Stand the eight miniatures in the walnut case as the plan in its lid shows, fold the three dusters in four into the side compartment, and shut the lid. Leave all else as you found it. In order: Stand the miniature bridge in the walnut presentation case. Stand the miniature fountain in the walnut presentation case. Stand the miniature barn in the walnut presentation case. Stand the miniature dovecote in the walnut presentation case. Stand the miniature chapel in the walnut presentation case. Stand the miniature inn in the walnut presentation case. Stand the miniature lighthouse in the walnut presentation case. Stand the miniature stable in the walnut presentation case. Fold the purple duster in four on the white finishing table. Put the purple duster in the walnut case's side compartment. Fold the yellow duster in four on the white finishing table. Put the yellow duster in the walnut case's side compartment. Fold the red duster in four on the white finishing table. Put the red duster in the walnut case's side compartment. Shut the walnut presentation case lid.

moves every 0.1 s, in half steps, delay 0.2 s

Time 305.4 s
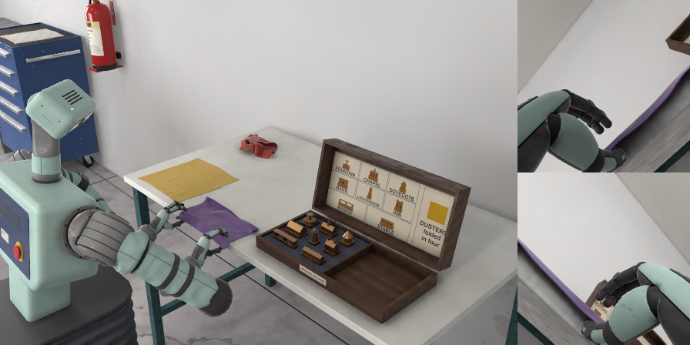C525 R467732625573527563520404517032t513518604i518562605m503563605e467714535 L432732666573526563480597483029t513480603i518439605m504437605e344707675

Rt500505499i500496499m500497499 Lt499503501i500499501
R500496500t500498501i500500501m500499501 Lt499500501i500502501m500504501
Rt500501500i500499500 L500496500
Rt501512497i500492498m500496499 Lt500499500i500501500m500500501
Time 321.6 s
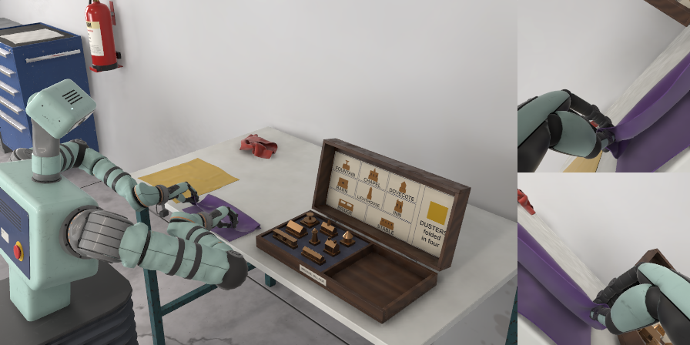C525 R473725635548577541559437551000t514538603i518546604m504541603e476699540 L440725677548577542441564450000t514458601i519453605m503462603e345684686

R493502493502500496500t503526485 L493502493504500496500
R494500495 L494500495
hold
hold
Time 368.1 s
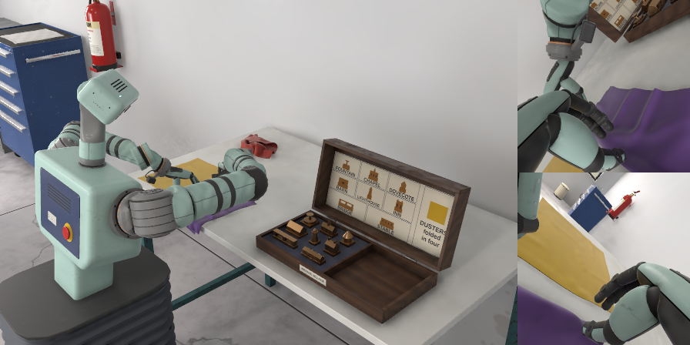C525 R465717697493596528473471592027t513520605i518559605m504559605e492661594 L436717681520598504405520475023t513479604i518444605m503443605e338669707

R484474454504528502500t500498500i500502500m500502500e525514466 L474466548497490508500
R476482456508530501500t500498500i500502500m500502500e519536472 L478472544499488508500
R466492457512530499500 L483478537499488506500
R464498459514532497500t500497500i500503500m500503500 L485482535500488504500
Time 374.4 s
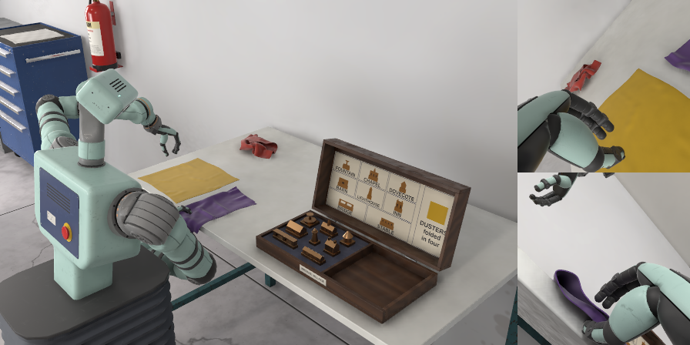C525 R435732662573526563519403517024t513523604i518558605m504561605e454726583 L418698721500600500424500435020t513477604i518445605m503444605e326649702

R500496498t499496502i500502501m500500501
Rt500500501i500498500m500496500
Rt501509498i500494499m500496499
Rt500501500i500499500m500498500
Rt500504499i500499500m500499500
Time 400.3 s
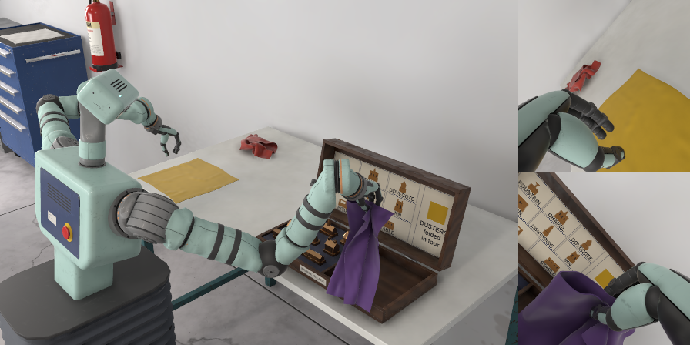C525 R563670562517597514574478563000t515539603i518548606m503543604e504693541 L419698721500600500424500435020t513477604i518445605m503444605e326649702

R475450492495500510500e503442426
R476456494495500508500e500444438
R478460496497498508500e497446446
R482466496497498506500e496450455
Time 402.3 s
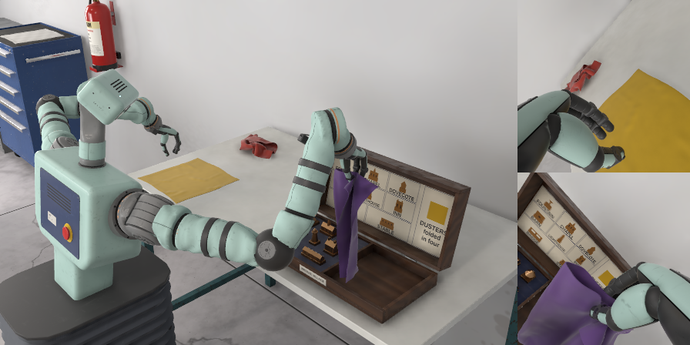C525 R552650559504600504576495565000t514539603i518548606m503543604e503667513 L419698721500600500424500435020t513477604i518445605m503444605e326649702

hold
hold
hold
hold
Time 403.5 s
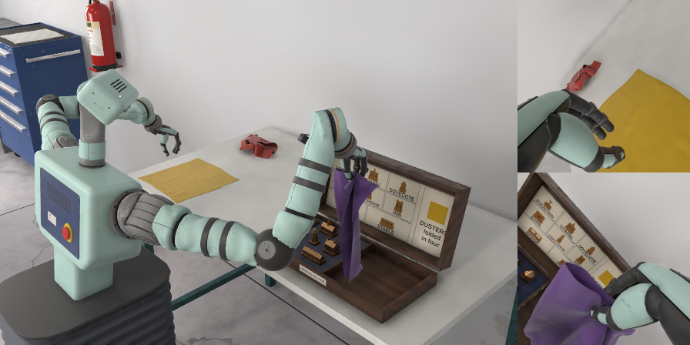C525 R552650559504600504576495565000t514539603i518548606m503543604e503667513 L419698721500600500424500435020t513477604i518445605m503444605e326649702

hold
hold
hold
hold
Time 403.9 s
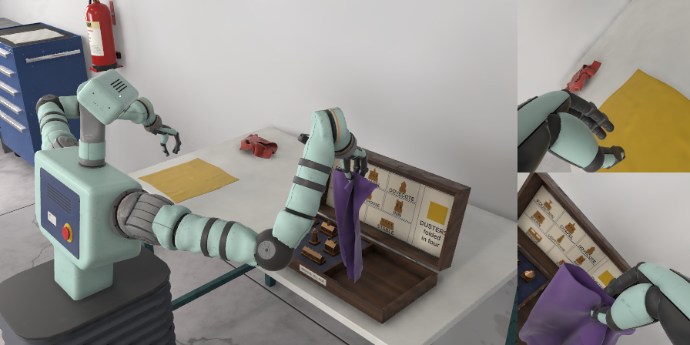C525 R552650559504600504576495565000t514539603i518548606m503543604e503667513 L419698721500600500424500435020t513477604i518445605m503444605e326649702

hold
hold
hold
hold
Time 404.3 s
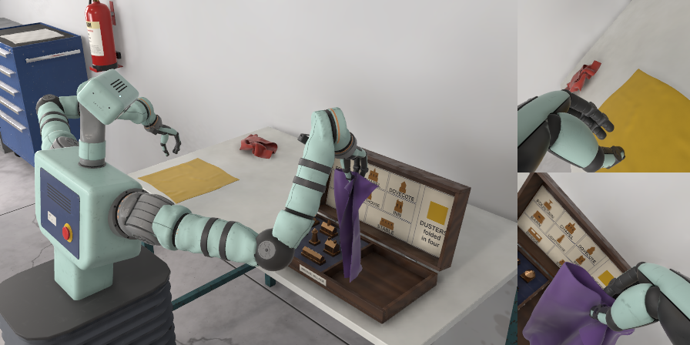C525 R552650559504600504576495565000t514539603i518548606m503543604e503667513 L419698721500600500424500435020t513477604i518445605m503444605e326649702

hold
hold
hold
hold
hold
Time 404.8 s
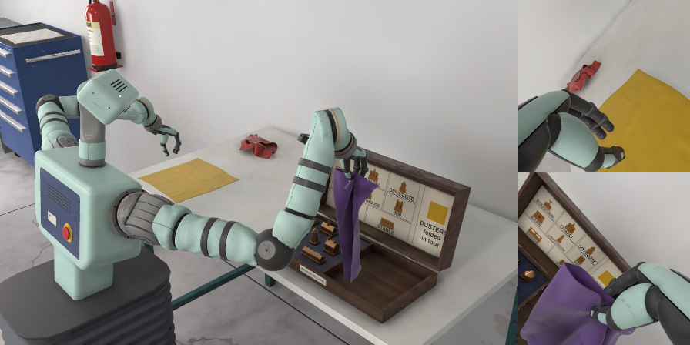C525 R552650559504600504576495565000t514539603i518548606m503543604e503667513 L419698721500600500424500435020t513477604i518445605m503444605e326649702

hold
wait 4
R496496500
R494496503
R491494509498498500500
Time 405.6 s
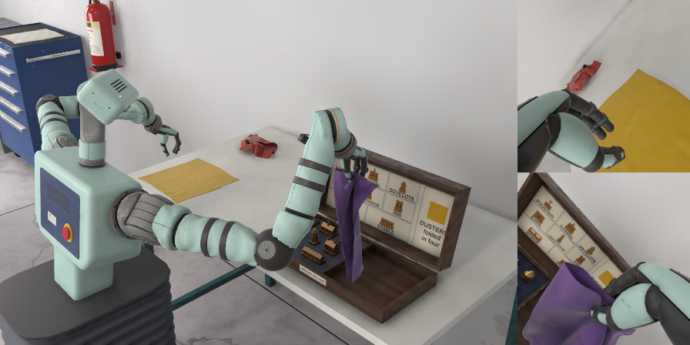C525 R552650559504600504576495565000t514539603i518548606m503543604e503666513 L419698721500600500424500435020t513477604i518445605m503444605e326649702

R487492515
R482490518500496500500
R478488524500494500500
R473488532498494502500e505486510
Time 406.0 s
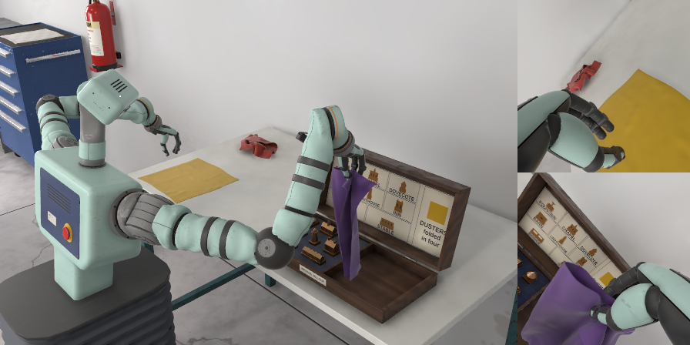C525 R550649562504600503575496566000t514539603i518548606m503543604e503665513 L419698721500600500424500435020t513477604i518445605m503444605e326649702

R468486539500494502500e507486515
R464484543500492502500e507486517
R461482549498490502500
R459480553498490502500
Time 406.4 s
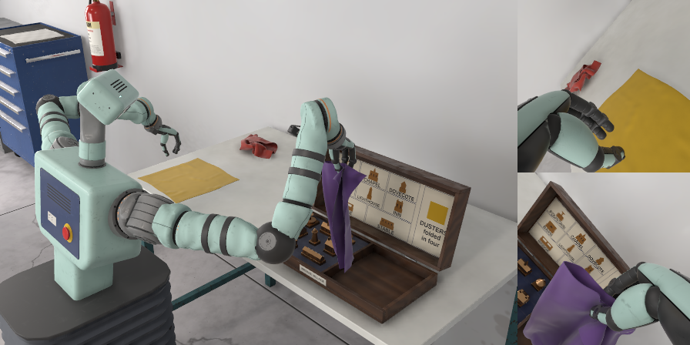C525 R545647569503600502572497570000t514539603i518548606m503543604e504661515 L419698721500600500424500435020t513477604i518445605m503444605e326649702

R455482552500488502500
R455484552500488502500e511484533
R455486554500488502500
R455490554502486502500
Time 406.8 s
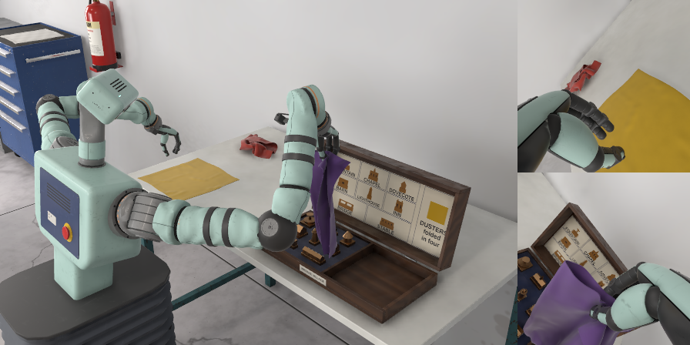C525 R536644581501600500566499575000t514539603i518548606m503543604e505656520 L419698721500600500424500435020t513477604i518445605m503444605e326649702

R451494552502486500500
R451496550500486500500e511498539
R451496550502484500500
R451498552502484500500
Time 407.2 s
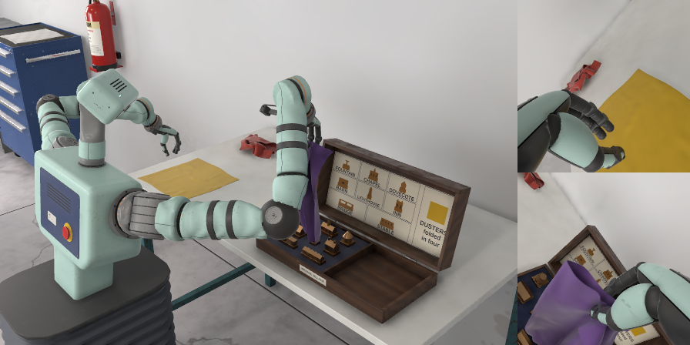C525 R526643593501600499558500581000t514539603i518548606m503543604e507653527 L419698721500600500424500435020t513477604i518445605m503444605e326649702

R451498552500486500500
R451498550500486500500e508500547
R449498550502484502500e507506551
R451500550502484502500
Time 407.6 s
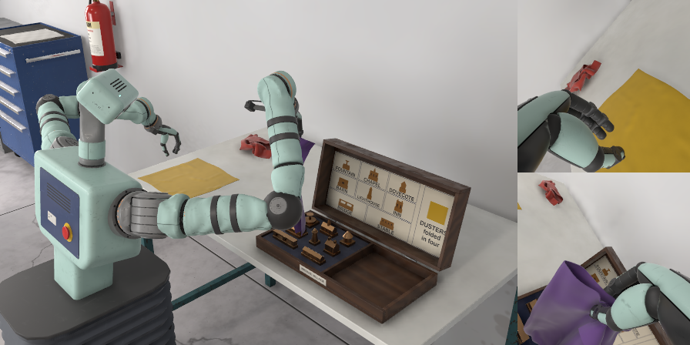C525 R516643605501600499548500587000t514539603i518548606m503543604e509652536 L419698721500600500424500435020t513477604i518445605m503444605e326649702

R451498550502486500500
R451498550502486500500
R451498550500484500500e499502558
R451500550500484500500e496504564
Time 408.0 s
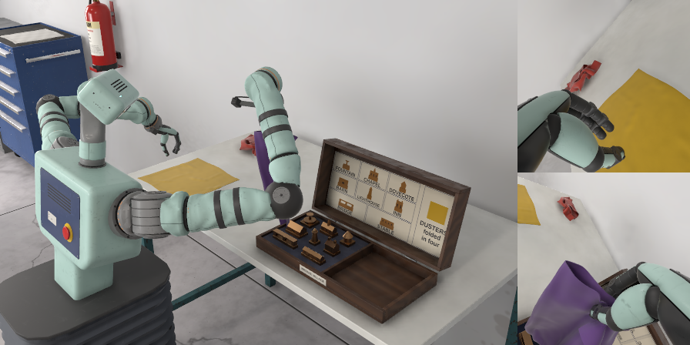C525 R505643616501600500538500592000t514539603i518548606m503543604e509651546 L419698721500600500424500435020t513477604i518445605m503444605e326649702

R450502548502486500500e495504556
R446504543502486500500e493504554
R442508537502484500500e494512548
R439510531502484500500e492510545
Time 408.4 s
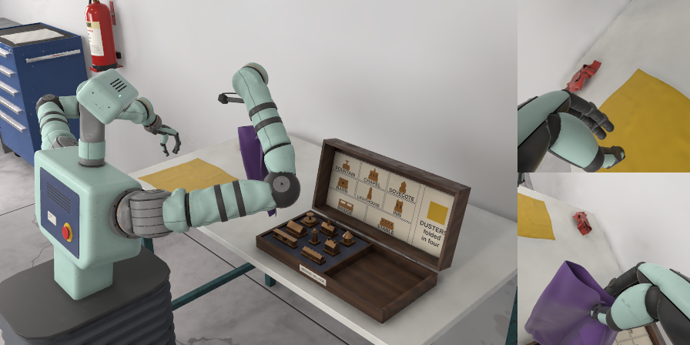C525 R494644628501600499528500596000t514539603i518548606m503543604e508651558 L418698721500600500424500435020t513477604i518445605m503444605e326649702

R437514527500486502500e490508543
R438516525500486502500e490512541
R438516523502486500500e488514541
R438516523502486500500e486514543
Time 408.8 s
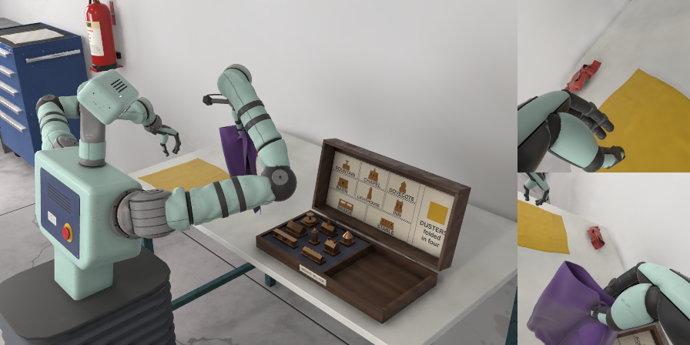C525 R481647635501600499517500599000t514539603i518548606m503544604e506653567 L418698721500600500424500435020t513477604i518445605m503444605e326649702

R436516522500486500500e484512545
R436518522500486502500
R438518525500486502500
R438516523502486500500
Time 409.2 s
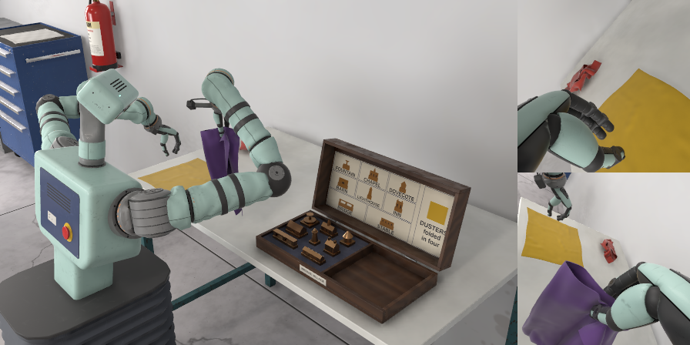C525 R467652641501600500506500600000t514539603i518548606m503544604e503655576 L418698721500600500424500435020t513477604i518445605m503444605e326649702

R438518521502486500500e478520544
R438522519500488500500e476526546
R441530513500490500500
R443534509502490502500
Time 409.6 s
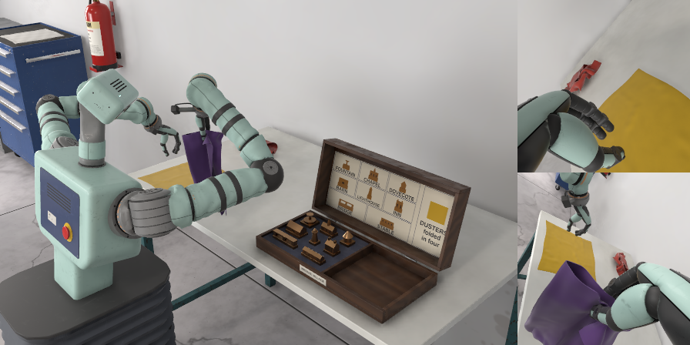C525 R453656647501600500496500600000t514539603i518548606m503544604e498657586 L418698721500600500424500435020t513477604i518445605m503444605e326649702

R445540505502490502500
R450544502500492500500
R456546498500494500500e478540522
R460546498e480546518
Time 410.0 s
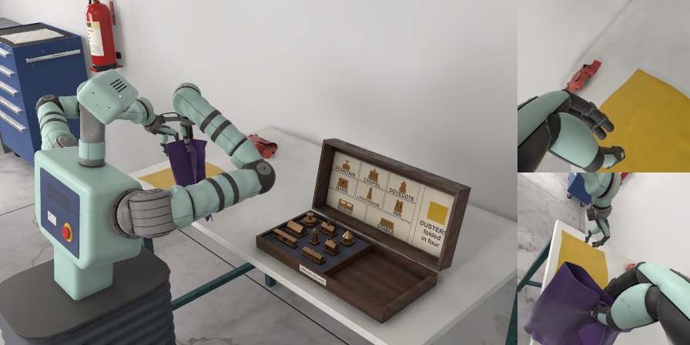C525 R441665649501600500489500599000t514539603i518548606m503544604e494663592 L418698721500600500424500435020t513477604i518445605m503444605e326649702

R468546499500496502500e483544513
R478546498498496500500e487544507
R488542499498498500500e490542501
R494540497498500500500e492540497
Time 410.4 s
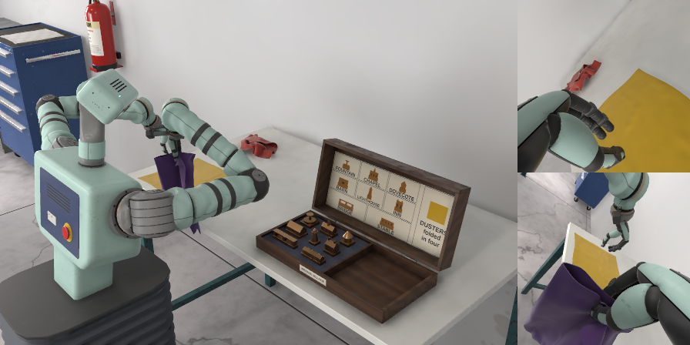C525 R433676650501600500485500599000t514539603i518548606m503544604e490672595 L418698721500600500424500435020t513477604i518445605m503444605e326649702

R498534498498500500500e494536495
R498530498498500500500e494532495
R498524498e494528495
R498520498
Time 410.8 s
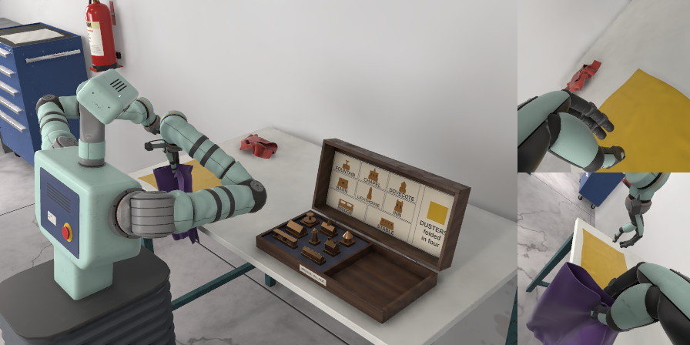C525 R432685650501600498485502599000t514539603i518548606m503544604e489680595 L418698721500600500424500435020t513477604i518445605m503444605e326649702

R500514498498500500500
R500508498
R500502498
hold
